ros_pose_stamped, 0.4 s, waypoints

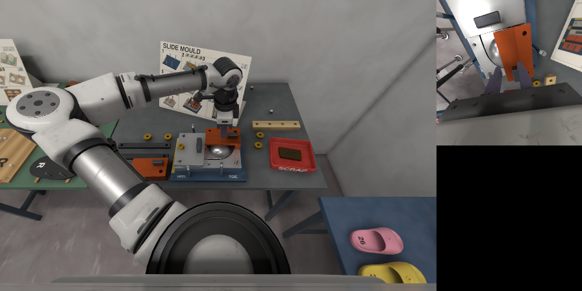R 653 -19 130, 1 1 -100, 100 0 1, 33. Base. Head 0 54. Camera 243 0 610, 58 0 -81, 0 -100 0
pose: {position: {x: 0.6533, y: -0.0187, z: 0.1297}, orientation: {x: 0.708, y: 0.706, z: 0.006, w: 0.001}}
gripper: {position: 0.0327}
base: {forward: 0.0000, left: 0.0000, turn_left: 0.000}
head: {pan: 0.001, tilt: 0.949}

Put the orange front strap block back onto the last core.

pose: {position: {x: 0.6098, y: 0.1223, z: 0.1161}, orientation: {x: 0.708, y: 0.706, z: 0.005, w: 0.001}}
head: {pan: -0.001, tilt: 0.948}
